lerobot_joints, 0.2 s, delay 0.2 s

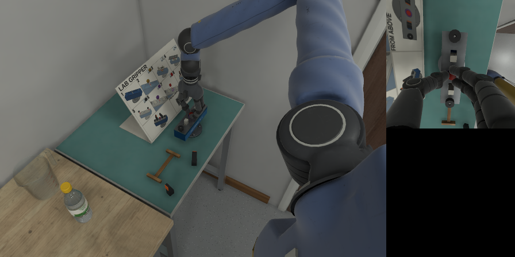R joints 65 110 -99 106 -56 -1 -62, 274 -847 118, 0 0 -100, -84 55 0, 2, tips 0 -15 176, 15 5 176, -15 13 177. Torso joints 913. Base. Camera 313 60 1071, -4 -65 -76, -100 5 0
{"j1.pos": 64.7, "j2.pos": 110.0, "j3.pos": -98.9, "j4.pos": 106.1, "j5.pos": -56.3, "j6.pos": -1.0, "j7.pos": -61.7, "grip.pos": 1, "thumb_x.pos": 0.0, "thumb_y.pos": -14.6, "thumb_z.pos": 176.0, "index_x.pos": 15.2, "index_y.pos": 5.4, "index_z.pos": 175.9, "middle_x.pos": -15.2, "middle_y.pos": 13.5, "middle_z.pos": 177.3, "t1.pos": 912.5, "forward.pos": 0.0, "left.pos": 0.0, "turn_left.pos": 0.0}

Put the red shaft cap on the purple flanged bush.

{"j1.pos": 64.6, "j2.pos": 110.2, "j3.pos": -98.6, "j4.pos": 106.2, "j5.pos": -56.5, "j6.pos": -0.9, "j7.pos": -61.6, "grip.pos": 0, "thumb_x.pos": 0.0, "thumb_y.pos": 3.3, "thumb_z.pos": 168.0, "index_x.pos": 15.2, "index_y.pos": -1.7, "index_z.pos": 173.8, "middle_x.pos": -15.2, "middle_y.pos": -2.7, "middle_z.pos": 170.1, "t1.pos": 911.9, "forward.pos": 0.0, "left.pos": 0.1, "turn_left.pos": 0.0}
